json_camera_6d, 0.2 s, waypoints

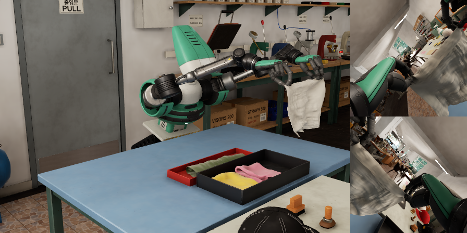R 429 -124 1560, 41 87 -26, 70 -49 -53, 0, tips 16 43 122, 23 56 124, 6 56 124, -10 43 56, -22 42 51. L 599 -162 1700, 40 87 -28, -25 40 88, 0, tips 16 -43 122, 23 -57 124, 6 -56 124, -10 -43 56, -22 -42 51. Base. Camera 555, -1 -97 -23
{"right": {"position": [0.429, -0.124, 1.560], "rotation": [0.587, -0.034, 0.809, 0.696, -0.489, -0.526], "gripper": 0.000, "thumb": [0.016, 0.043, 0.122], "index": [0.023, 0.056, 0.124], "middle": [0.006, 0.056, 0.124], "ring": [-0.010, 0.043, 0.056], "little": [-0.022, 0.042, 0.051]}, "left": {"position": [0.599, -0.162, 1.700], "rotation": [-0.883, 0.278, -0.377, -0.251, 0.398, 0.882], "gripper": 0.000, "thumb": [0.016, -0.043, 0.122], "index": [0.023, -0.057, 0.124], "middle": [0.006, -0.056, 0.124], "ring": [-0.010, -0.043, 0.056], "little": [-0.022, -0.042, 0.051]}, "base": [0.000, 0.000, 0.000]}

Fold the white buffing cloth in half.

{"right": {"position": [0.431, -0.123, 1.557], "rotation": [0.587, -0.031, 0.809, 0.695, -0.494, -0.523], "gripper": 0.000, "thumb": [0.016, 0.051, 0.119], "index": [0.023, 0.052, 0.123], "middle": [0.006, 0.052, 0.122], "ring": [-0.010, 0.044, 0.056], "little": [-0.022, 0.042, 0.051]}, "left": {"position": [0.602, -0.161, 1.698], "rotation": [-0.882, 0.284, -0.377, -0.247, 0.403, 0.881], "gripper": 0.000, "thumb": [0.016, -0.050, 0.119], "index": [0.022, -0.051, 0.122], "middle": [0.005, -0.053, 0.123], "ring": [-0.010, -0.043, 0.056], "little": [-0.021, -0.041, 0.051]}, "base": [0.000, 0.000, 0.000]}
